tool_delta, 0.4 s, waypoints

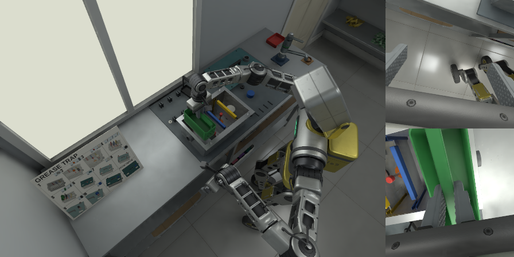R 46 929 632, 7 100 -7, -76 0 -65, 13. L 99 956 317, -17 95 26, 70 -7 71, 110. Base. Camera 1219, 1 86 51, 100 -1 0

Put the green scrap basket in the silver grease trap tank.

R490501598500500500493 L500500500 B500500500
